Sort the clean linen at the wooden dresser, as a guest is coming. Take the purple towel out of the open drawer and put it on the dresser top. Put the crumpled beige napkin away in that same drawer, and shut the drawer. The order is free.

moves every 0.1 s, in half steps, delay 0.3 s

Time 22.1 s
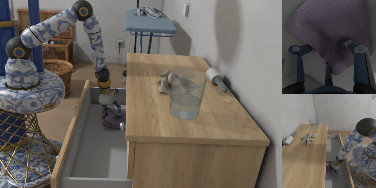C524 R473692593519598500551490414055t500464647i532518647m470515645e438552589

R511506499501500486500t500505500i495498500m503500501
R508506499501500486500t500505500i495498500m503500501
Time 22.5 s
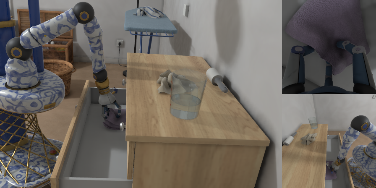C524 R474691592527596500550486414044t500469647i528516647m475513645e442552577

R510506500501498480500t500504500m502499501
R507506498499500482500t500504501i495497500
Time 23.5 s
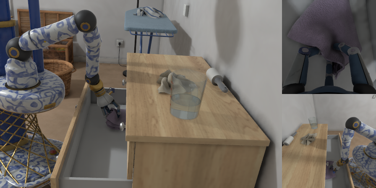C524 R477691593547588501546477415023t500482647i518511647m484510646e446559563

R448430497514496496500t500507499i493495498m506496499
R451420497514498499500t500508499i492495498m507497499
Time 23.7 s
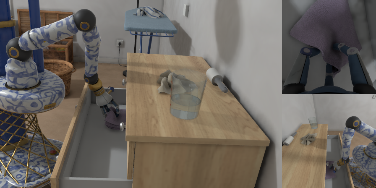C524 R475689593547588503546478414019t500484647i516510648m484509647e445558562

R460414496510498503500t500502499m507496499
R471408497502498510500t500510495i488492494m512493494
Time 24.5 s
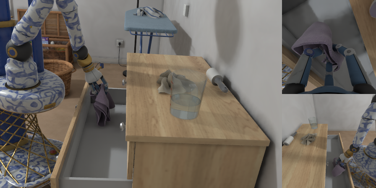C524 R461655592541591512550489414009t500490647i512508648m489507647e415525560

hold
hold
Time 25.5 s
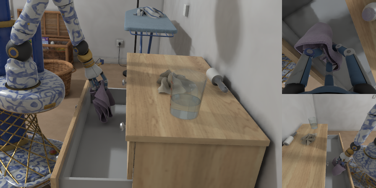C524 R460651592539591512550489414009t500490647i512507648m489507647e407520564

hold
hold
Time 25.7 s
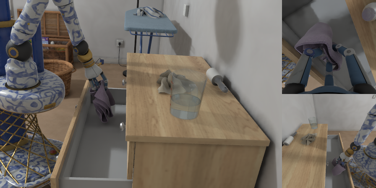C524 R460651592539591512550489414009t500490647i512507648m489507647e407520564

hold
hold
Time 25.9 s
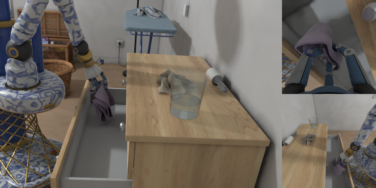C524 R460651592539591512550489414009t500490647i512507648m489507647e407520564

hold
hold
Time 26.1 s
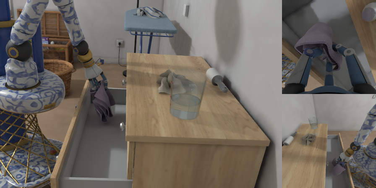C524 R460651592539591512550489414009t500490647i512507648m489507647e407520564

hold
hold
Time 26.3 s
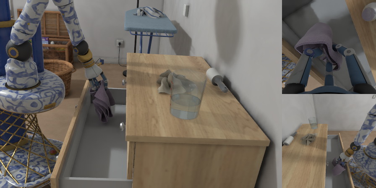C524 R460651592539591512550489414009t500490647i512507648m489507647e407520564

hold
hold
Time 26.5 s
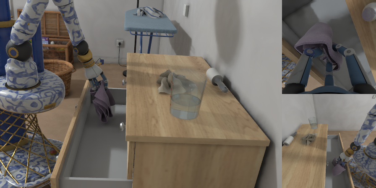C524 R460651592539591512550489414009t500490647i512507648m489507647e407520564

hold
hold
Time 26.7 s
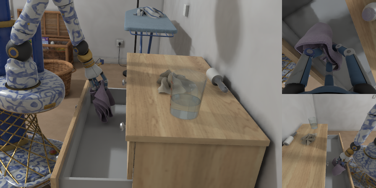C524 R460651592539591512550489414009t500490647i512507648m489507647e407520564

hold
hold
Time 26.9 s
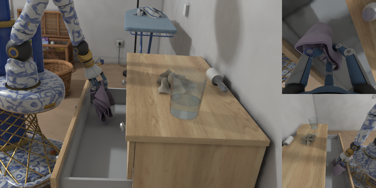C524 R460651592539591512550489414009t500490647i512507648m489507647e407520564

hold
R499466502504500501500
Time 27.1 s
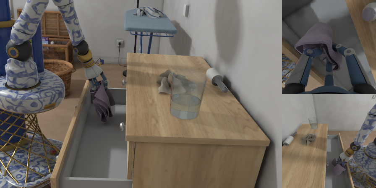C524 R460651592539591512550489414009t500490647i512507648m489507647e407520564

R500432503510498500500
R499406507514496499500
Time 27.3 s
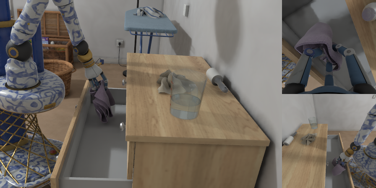C524 R460651592539591512550489414009t500490647i512507648m489507647e407520564

R499394507517496498500
R498390506518496497500
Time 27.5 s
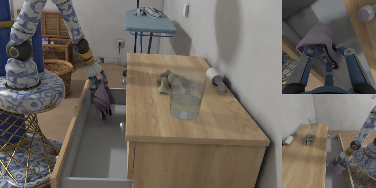C524 R460647592539591514550491414009t500490647i512507648m489507647e404519565

R497390503515496497500
R499390504515496497500e413494484
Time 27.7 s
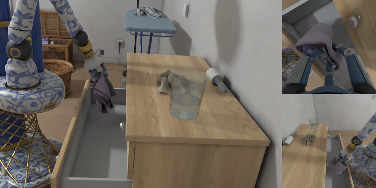C524 R460636593539590519551496414008t500490647i512507648m489507647e392515568

R501388506517496498500m539477462
R503390505517496498500
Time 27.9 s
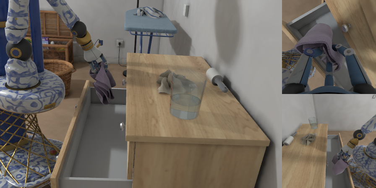C524 R460624594540588526553501415008t500490647i512507648m489507647e380512567

R508390506517496498500
R522396510517496498500
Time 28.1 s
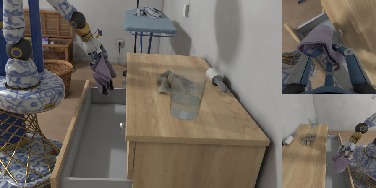C524 R460612595541586531554505416008t500490647i512507648m489507647e370511565

R542406511515496497500i460477461
R567422513513498497500
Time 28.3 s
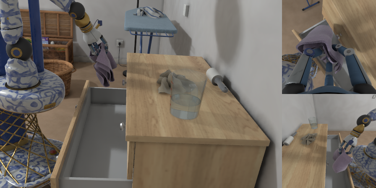C524 R460600595541583537555510417008t500490647i512507648m489507647e363512564

R587444516511500496500
R601470518507500495500
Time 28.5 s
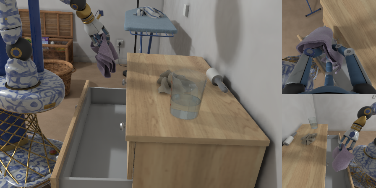C524 R464589597541581542556514418008t500490647i512507648m489507647e360512564

R606488516502500494500
R611498518
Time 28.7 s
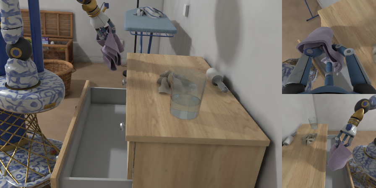C524 R472581598541579546557517419008t500490647i512507648m489507647e364512564

R611504518501502496500
R610504517502502494500
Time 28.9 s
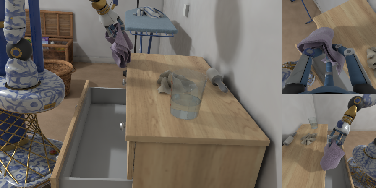C524 R483578600542577547557518420008t500490647i512507648m489507647e374511565

R608504515
R610504514501502493500
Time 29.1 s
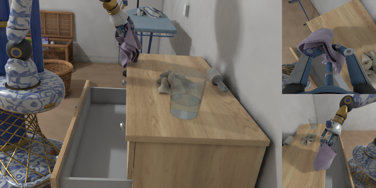C524 R495578602543577547557517420008t500490647i512507648m489507647e385513566

R611506515
R610510517e596558521
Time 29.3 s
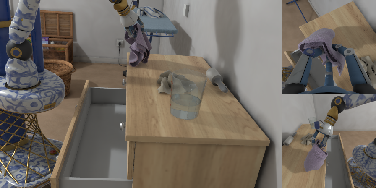C524 R506579604544576547557517420008t500490647i512507648m489507647e396516568

R603522516501502496500
R566556514502500494500
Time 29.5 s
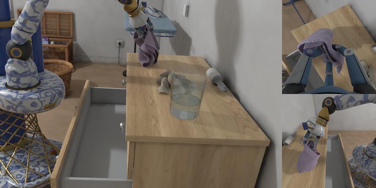C524 R518579606545576547557516419008t500490647i512507648m489507647e407520569

R525586507
R495592503
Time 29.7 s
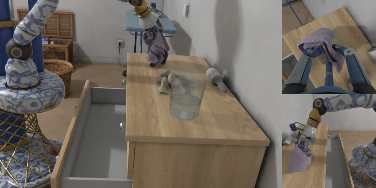C524 R530581608545576547557516419008t500490647i512507648m489507647e418526571

R480588499t500533475i461477462m538477464
R478570498t500520485i472484476m526484478
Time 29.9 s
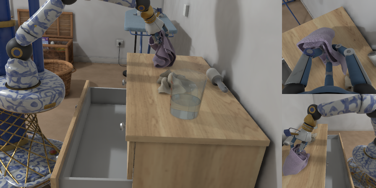C524 R536588609546575547557516420008t500490647i512507648m489507647e425532572

R481550498t500492497i500500494m499500496
R484524500t500472499i521513499m478513500
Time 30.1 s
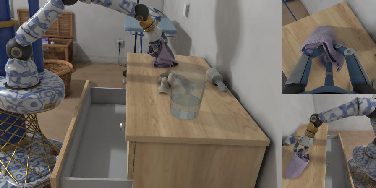C524 R534598609547574548557515420008t500490647i512507648m489507647e426533572

R490504500t500469500i524516500m474516501
R494498501t500473501i525516501m475515502
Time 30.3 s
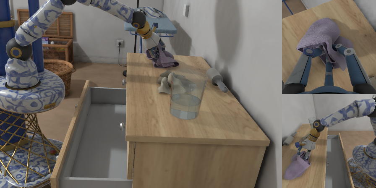C524 R532605609547574548557515419009t500488647i512506647m489506646e425532570

Rt500490500i511507500m484509500
Rt500499500i502501500m492504500
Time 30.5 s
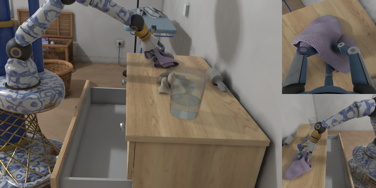C524 R531606609547574548557515419034t500473646i522512646m480511645e425532570

Ri497498500m501500500
Rt500511498i485491497m515491497
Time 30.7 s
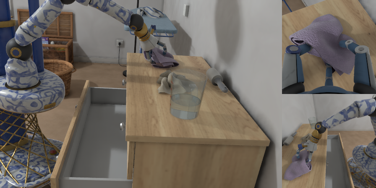C524 R530606609547574548557515419068t500456646i537521646m466520646e424531570

Rt500520495i475485491m526485491
Rt500520495i476486491m526485491
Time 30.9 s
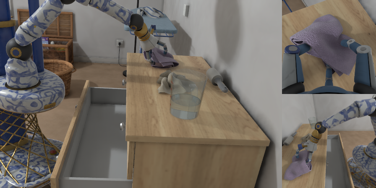C524 R530606609547574548557515419070t500457646i537522646m463521646e424531570

Rt500511498i489493497m513493497
Rt500503501i499500502m502499502
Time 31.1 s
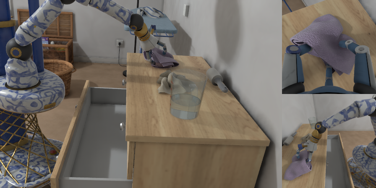C524 R530606609547574547557515419053t500463645i530517645m471517645e424531570

Rt500499503i502502504m498502504
Rt500498502i502502503m497502503
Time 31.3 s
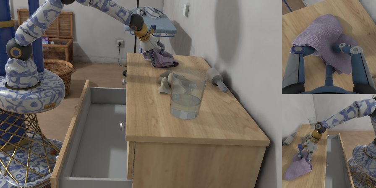C524 R530606609547574547557515419021t500476642i515508640m487507639e424531570

Rt500498502i502502503m497502503
hold
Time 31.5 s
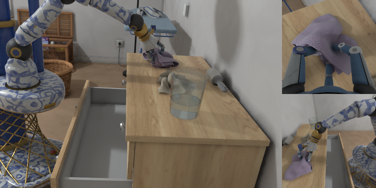C524 R530606609547574547557515419022t500477643i517509642m486507641e424531570

Ri501501501
hold
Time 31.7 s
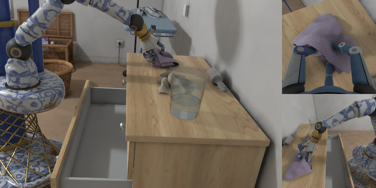C524 R530606609547574547557515419026t500476645i518510644m484509644e424531570

R498498499t500499501i501501501m499501501
R486492486i502501501
R468484466
R454472452
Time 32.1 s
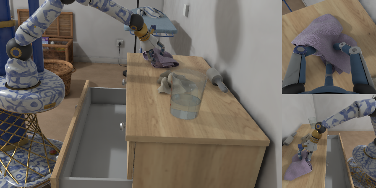C524 R530606609547574547557515419028t500475645i519511645m483510645e424531570

R447464444
R450450434t500494501i505503501m494504502
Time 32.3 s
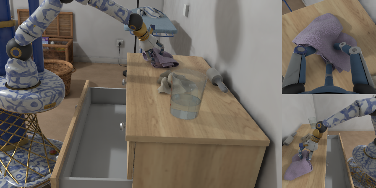C524 R528605607547574547557515419030t500474646i520511646m482510646e423530569

R458436428499500502500t500480502i519511502m479512503
R477438417490502500500t500468501i529517501m468518501
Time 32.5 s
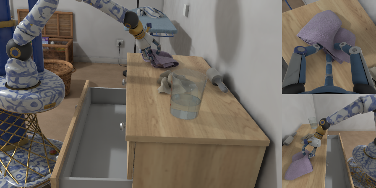C524 R523602601548574547557515419031t500474646i521512646m482510646e419527567

R497450408481506498500t500472499i527516499m471516499
R518468401473510496500
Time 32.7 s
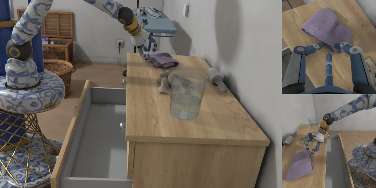C524 R518596594548574547557515419037t500471647i523513647m479512647e412523564

R533482406467512494500
R540490406464512494500
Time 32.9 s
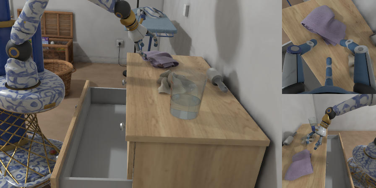C524 R516589584549576543556511418080t500449648i541524648m459523649e408520563

R540494406462512493500
R540494406462514493500
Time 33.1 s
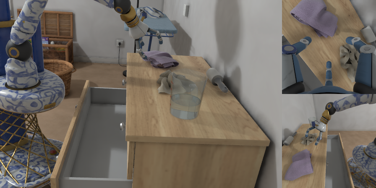C524 R519587574552579533553501415103t500440647i551530647m449529647e407520562

R541492407463514491500
R537494419468512492500
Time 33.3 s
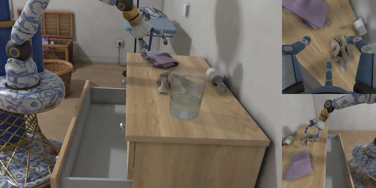C524 R523586563555581520549488414106t500439647i553531646m447530647e408521562

R529496436474508494500
R517498463483506496500
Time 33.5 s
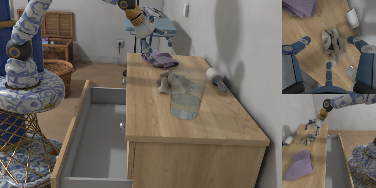C524 R528585553558581507545475414106t500439647i553531646m447530647e411522563

hold
hold
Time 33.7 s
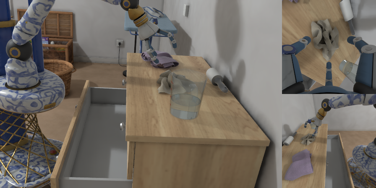C524 R531584544560580496541465416106t500439647i553531646m447530647e414523563

hold
R513528500
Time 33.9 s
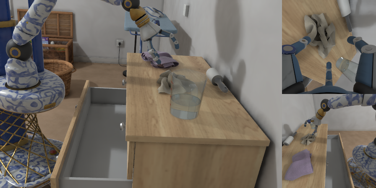C524 R533584541561579491539460417106t500439647i553531646m447530647e415524563

R526558500
R531576500e539528503
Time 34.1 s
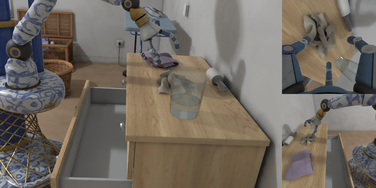C524 R533584541561579491539460417106t500439647i553531646m447530647e415525564

R526578500501500498500t500505500i497498500m502499500e537528502
R517568501t500507500i495497500m504498500
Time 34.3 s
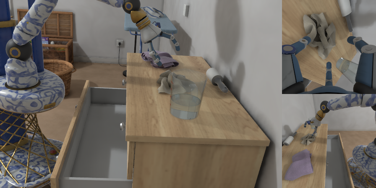C524 R535588541561579491539460417106t500439647i553531646m447530647e417525564

R508550499
R506528499t500502500i495497500m504498500
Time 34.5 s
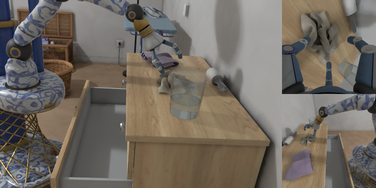C524 R538597541561579491539460417106t500439647i553531646m447530647e421528564

R508512499i495497500m504498500
R507504501i495497500m504498500
